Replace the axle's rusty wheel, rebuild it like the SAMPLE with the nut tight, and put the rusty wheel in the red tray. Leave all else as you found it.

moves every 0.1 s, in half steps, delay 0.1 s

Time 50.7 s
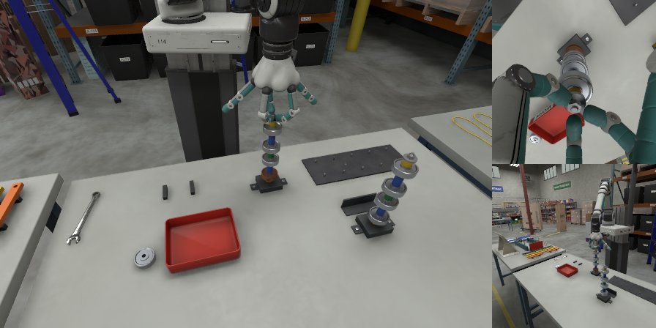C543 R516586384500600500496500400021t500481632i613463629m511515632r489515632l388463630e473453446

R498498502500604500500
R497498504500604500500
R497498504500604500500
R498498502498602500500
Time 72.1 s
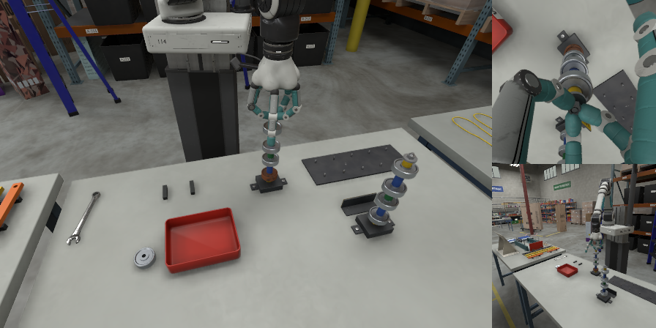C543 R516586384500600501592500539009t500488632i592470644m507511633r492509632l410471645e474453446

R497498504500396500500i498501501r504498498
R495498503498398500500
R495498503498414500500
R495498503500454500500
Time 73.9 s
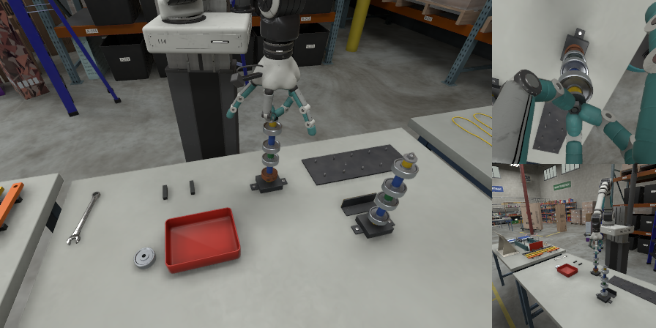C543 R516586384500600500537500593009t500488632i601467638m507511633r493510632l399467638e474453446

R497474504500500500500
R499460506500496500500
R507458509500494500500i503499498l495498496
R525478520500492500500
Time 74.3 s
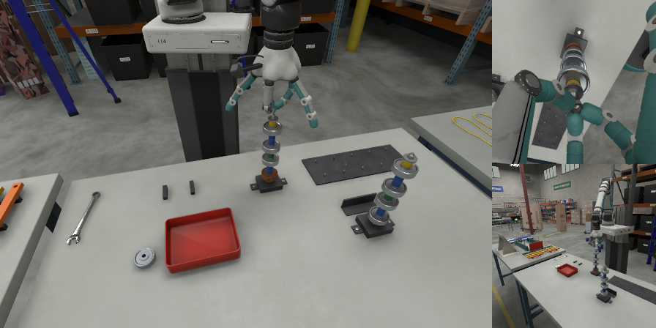C543 R516579385500600500534500594009t500488632i602467638m508511634r495510632l398467637e472451450

R543502535500488500500l495498496
R559520548500486500500i502500498l495499496
R570530556500484500500r501498498l495499496
R578534553500484500500i502500498l495499496
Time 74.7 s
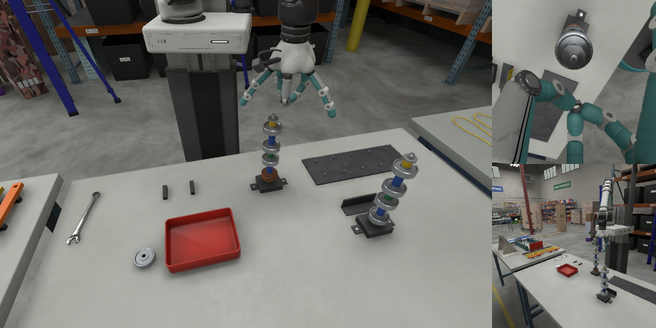C543 R529582394499600500524500597009t500488632i604466636m508511634r495510632l392465632e478452451

R584534546500482500500
R588534534500482498500
R590534521500482498500
R590534505500482498500
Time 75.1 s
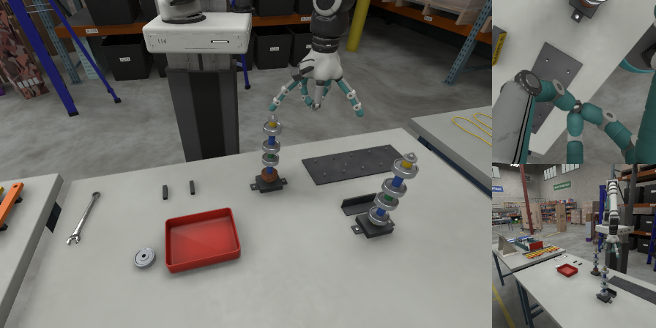C543 R549590402499600500511500599009t500488632i606466634m508511634r494510632l389464630e490459450

R591536490500482498500
R588542484500482498500
R580552483500482498500
R565568484498480498500
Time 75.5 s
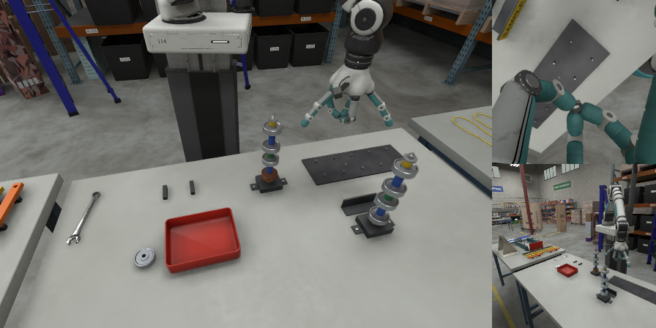C543 R568600399499600500497500600009t500488632i606466634m508511634r494510632l389464630e504474445

R549584488498480498500
R527594494500482498500
R509598497500482498500
R500592500498484498500
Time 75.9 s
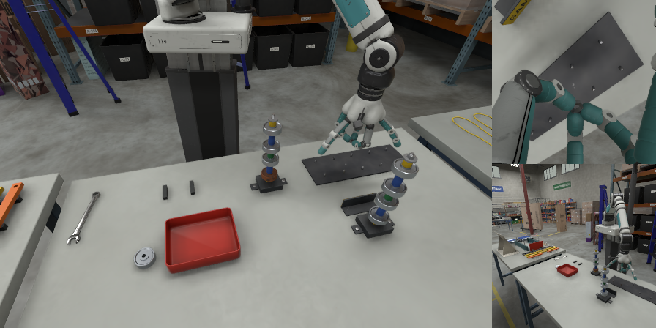C543 R576621397499600501482499598009t500488632i606466634m508511634r494510632l389464630e513491440

R498582500498486498500
R498560502498490500500
R496536501498494500500
R498514502
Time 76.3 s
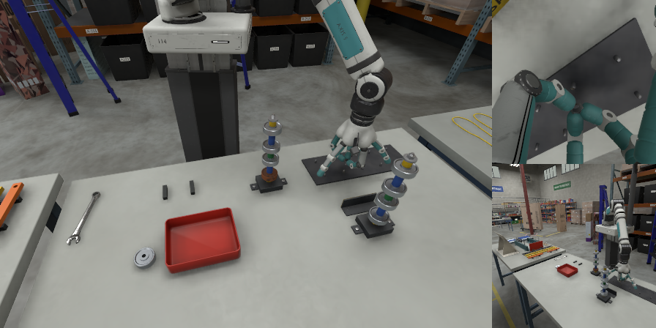C543 R576635397499600500474500597009t500488632i606466634m508511634r494510632l389464630e516500438

hold
hold
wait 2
R498510502
R498524502500500498500
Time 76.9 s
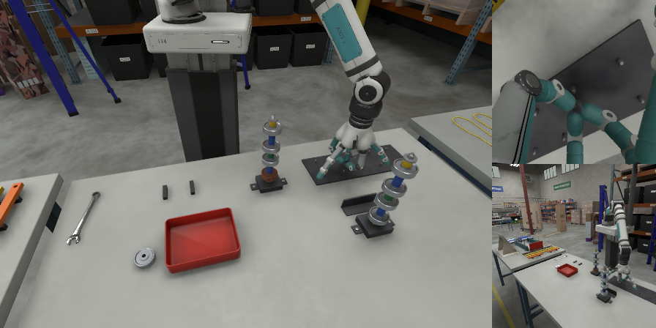C543 R576636396500600499474500597009t500488632i606466634m508511634r494510632l389464630e516502438

R498530500
R498530500
R498524502
R497516504
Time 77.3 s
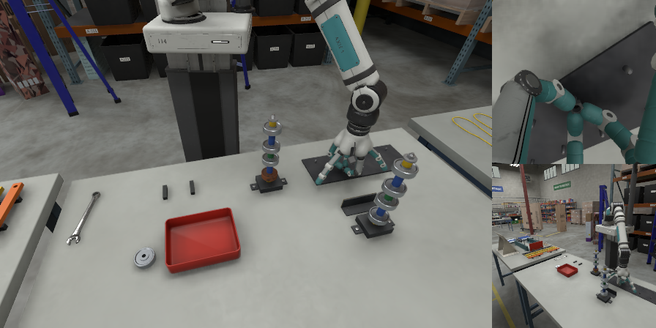C543 R576643396500600500474500597009t500488632i606466634m508511634r494510631l389464630e517507437

R498508502
hold
hold
hold
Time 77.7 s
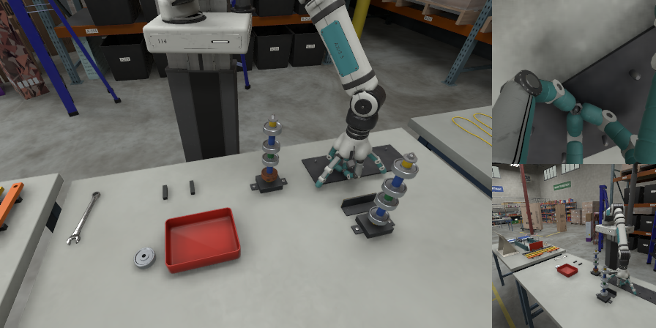C543 R576644396500600500474500597009t500489632i606466634m508511634r494510631l389464630e517508437

Rt500502499i502499498m499498499r501499500
Rt500499500i501500500m500499500r501500500
Ri499500500m500501500r500501500
Ri499500501m501501500
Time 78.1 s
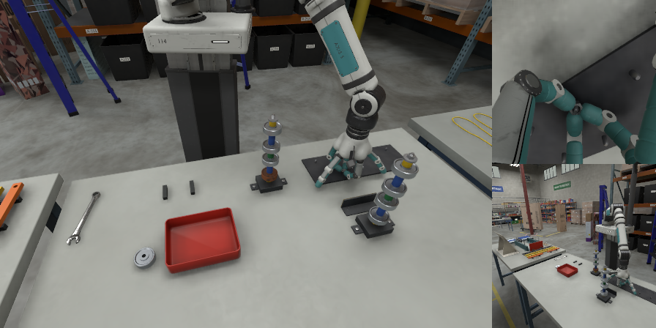C543 R576644396500600500474500597010t500488632i607465633m508512634r494510632l389464630e517508437

Rt500499500r499501500
Rm502501500r499501500
Rt500495500m504505501r497505500
Rt500490500i503499498m507508500r494509500l499500500
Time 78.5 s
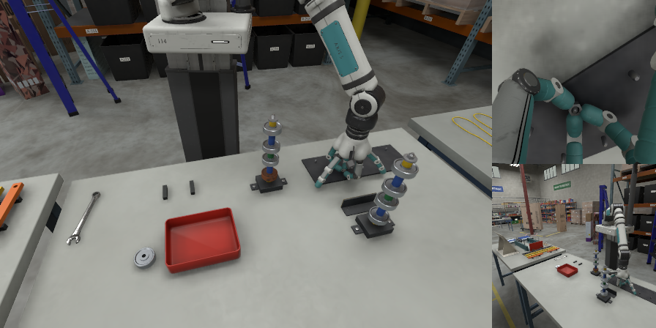C543 R576644396500600500474500597012t500486632i606466634m508512633r492511632l389464630e517508437

Rt500489500i505498496m508509499r493509500
Rt500494500m507508499r496505501l499499500
Ri504499497m505506500r498501501
Rm500500501
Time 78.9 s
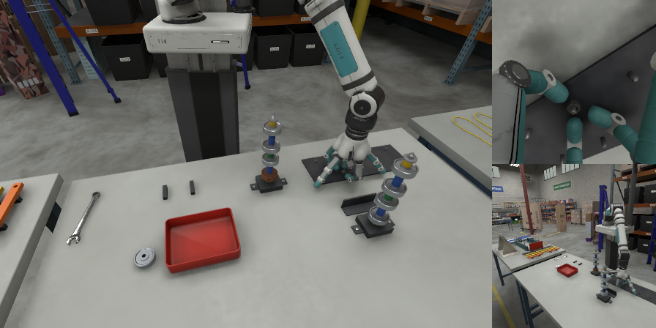C543 R576644396500600500474500597034t500476632i610464631m516521632r486520632l387464629e517508437

R500494502t500501500m500501500
R500490502t500504498i498501502m497497498r502498498l502501501
R498482502t500507496i495501504m496495496r504495496l505502504
R498470502t500508496i494502505m496494496r504495496l506502505
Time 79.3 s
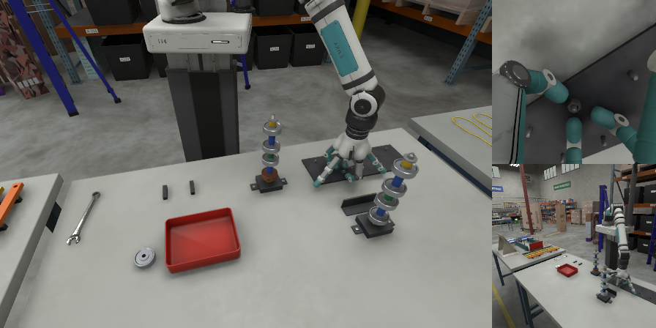C543 R576643396500600500474500597031t500478631i612464630m515521631r487518632l389464631e517506437

R500462502t500497502i502499498m500500502r499501502l497499498
R500464502t500495504m500501503
R498472502
Rm500500501
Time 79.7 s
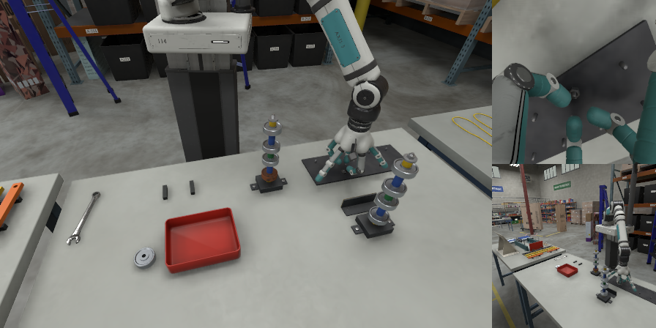C543 R576636396500600500474501597028t500478632i612464630m514519632r488517632l388464630e516501438

hold
hold
hold
Rt500508507i502499497m501502504r498502504l498499497
Rm509512506r491512506
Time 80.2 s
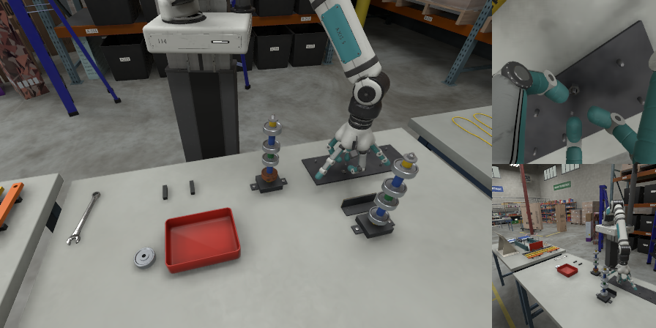C543 R576636396500600500474500597029t500477633i613463629m513519632r487518633l387463629e516501438

Rt500508507i501500498m509512506r491512506l499500498
Rt500513501i498501501m509513506r491513506l502501501
Rt500516497m510513504r490513504
Rt500518494m509512504r491513504
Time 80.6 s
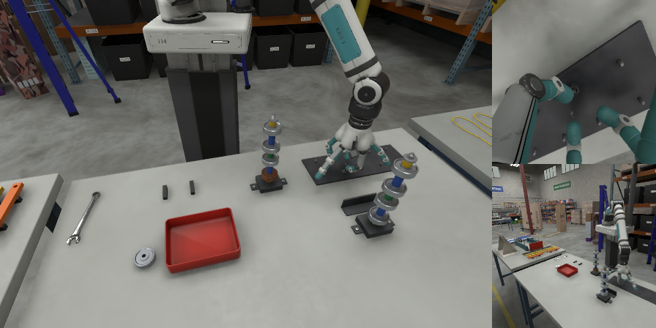C543 R576636396500600500474500597042t500490641i611464630m523531640r478531640l389464629e516501438

Rt500515493m508510503r492511503
Rt500509496m505507503r494508503
Rt500503500m504506502r495506502
Rt500499503m504505502r496506502
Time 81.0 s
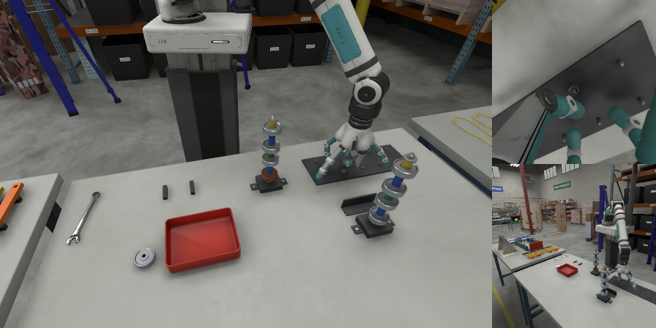C543 R576636396500600500474500597060t500507634i610464630m531543644r468543644l390464630e516501438

Rm504505502r496505502
Rm503504502
hold
R500494502502504500500
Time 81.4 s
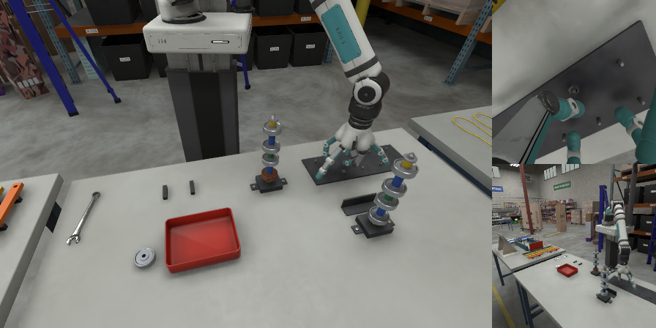C543 R576636396500600500474500597069t500505637i610464630m536549646r464549647l390464630e516501438

R500490502502512500500
R498482502502522500500
R498474502502534500500
R498468502502546500500t500499501
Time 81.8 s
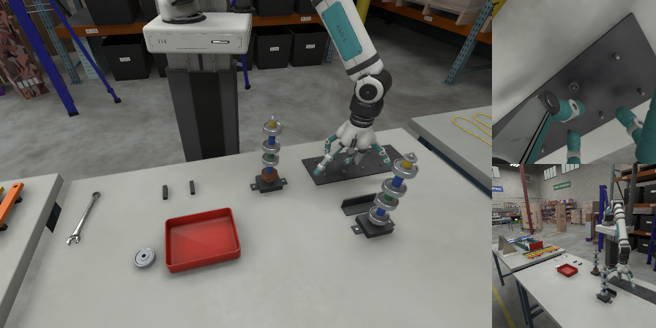C543 R576632396500600502490499600069t500505637i610464630m536549647r464549647l390464630e515499438

R498462502502556500500
R498454502504566499500
R498450502504574499500
R498448502504576499500
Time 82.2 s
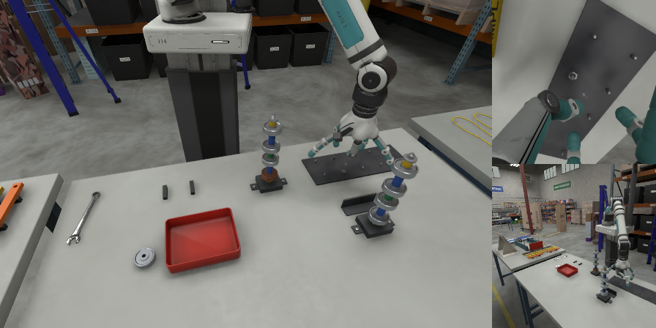C543 R576623396502600504538496592069t500505638i610464630m536549647r464549647l390464630e512492439

R498448502505576497500
R498450502505576497500
R498450502505578497500
R498448502503578496500
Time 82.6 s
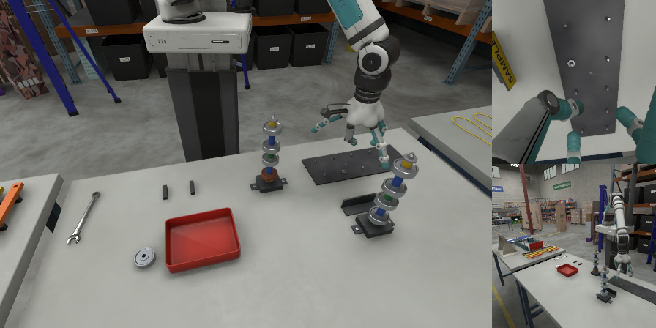C543 R576613396507600504583492555069t500505638i610464630m536549647r464549647l390464630e508484440

R496448501503576494500
R493452503501576494500
R488456502501576496500
R477462502501576496500
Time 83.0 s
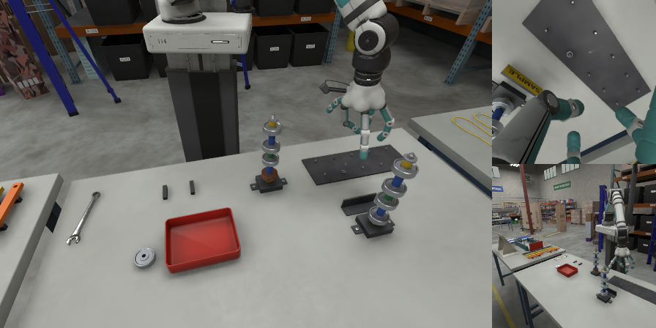C543 R575603396512599500599488501069t500505638i610464630m536549647r464549647l390464630e504475444

R467470503499578494500
R461476504499578494500
R455478503499576496500
R453480503496576497500
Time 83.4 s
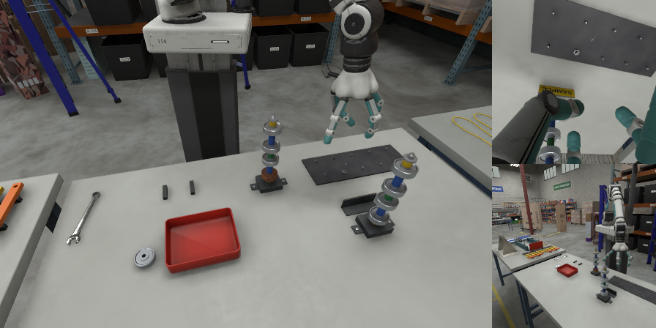C543 R567597396513599491583484446069t500505638i610464630m536549647r464549647l390464630e498466447

R453480503496578497500
R455480505496578497500
R455480503496578497500
R453482503494578499500
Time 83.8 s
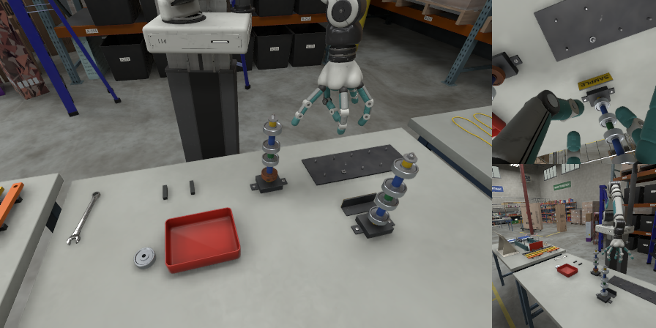C543 R557593396508598482539481410069t500505638i610464630m536549647r464549647l390464630e493460451

R453482503494578499500
R455480503494576499500
R453480501496578501500
R453480501496578501500
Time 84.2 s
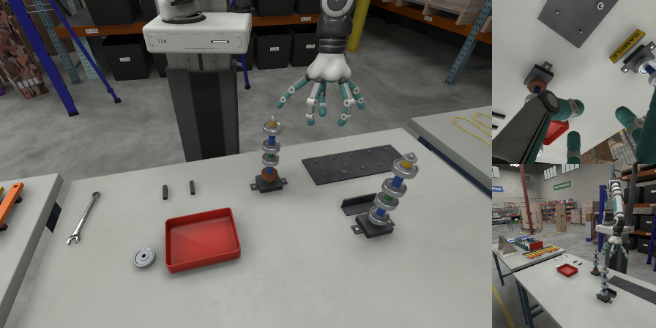C543 R547589396496597477482477404069t500505638i610464630m536549647r464549647l390464630e490457454

R453482501496576501500
R457482501495572503500
R462484500495566503500
R467486501497554504500
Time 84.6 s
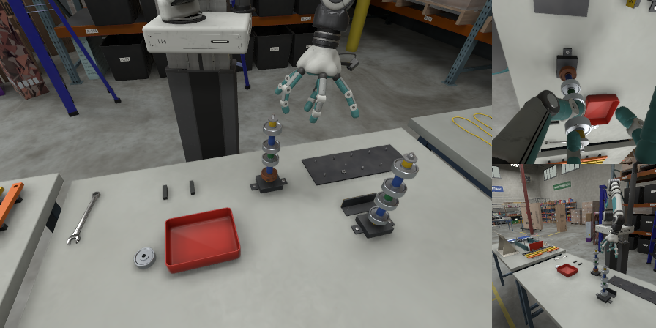C543 R537586396482596480436473428069t500505638i610464630m536549647r464549647l390464630e488456454

R470490499498544502500
R463500488498530502500
R455512478500516502500
R456526475
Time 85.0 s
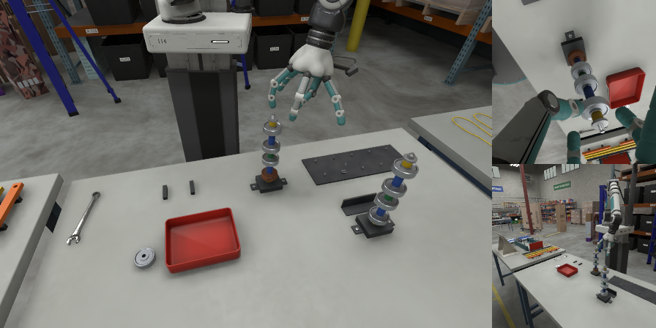C543 R529586393476596484421472446069t500505638i610464630m536549647r464549647l390464630e487456452

R461536477
R474536488
R488526496
R496512499
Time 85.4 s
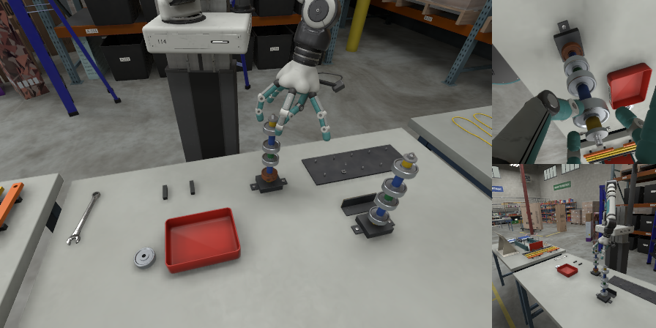C543 R524594390476596485421472446069t500505638i610464630m536549647r464549647l390464630e487459447

hold
R498498502
hold
Rm495493500r505493500
hold
Rm495493500r505494500
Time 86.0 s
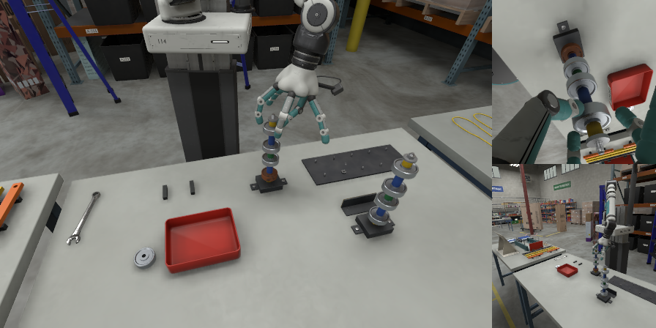C543 R523594390476596484421471446064t500505638i610464630m534547647r466547647l390464630e488459447

Rm496494500r504495500
Rm496495500r504495500
Rm496495500r504495500
Rm495495500r504495500
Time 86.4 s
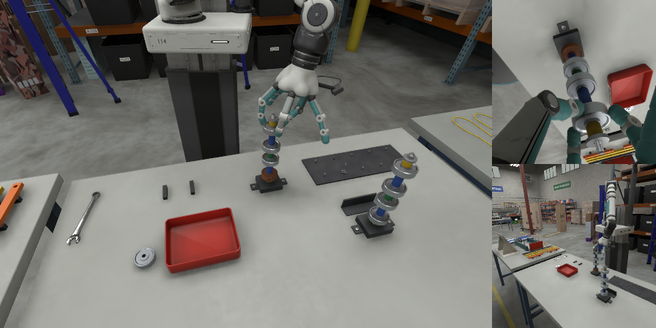C543 R523594390476596484421471446055t500505638i610464630m530540647r470541647l390464630e488459447

Rm494495499r505495499
Rm493495499r506495499
Rm492495499r508495499
Rr509496499
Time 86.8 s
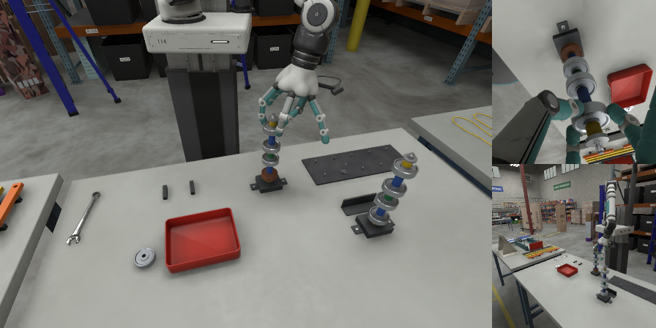C543 R523594390476596484421471446051t500505638i610464630m529538647r471538647l390464630e488459447

Rm491496499r510497499
hold
R499496504
R498484502
R498468502
R496442501
R496424501
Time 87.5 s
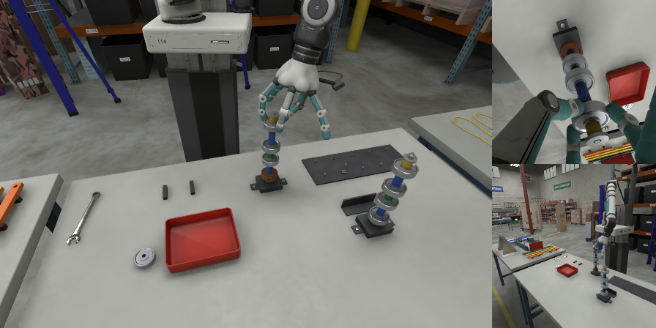C543 R523588389476596484421472446051t500505638i610464630m529537647r471538647l390464630e485456450

R500426502
R505444505
R518480513
R533514522
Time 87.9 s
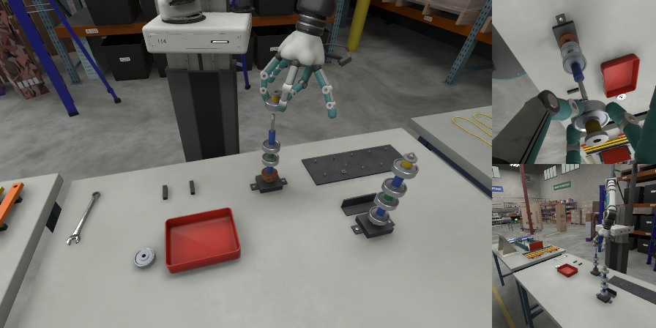C543 R525577391477596484421472446050t500505638i610464630m529537647r471538647l390464630e481452454

R549540532
R561554538
R566562543
R568562545
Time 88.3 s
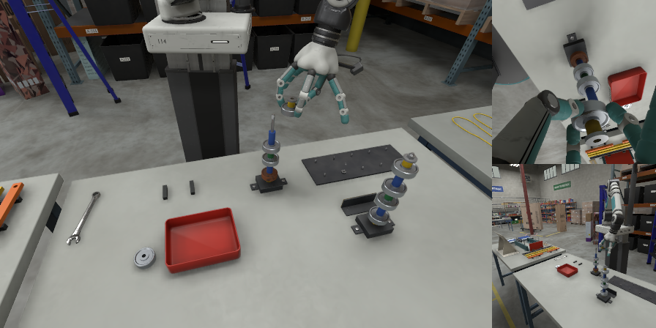C543 R538588398476596484421471446050t500505638i610464630m529537647r471538647l390464630e492459453

R568562545498502498500
R566564543
R561570538
R555576535
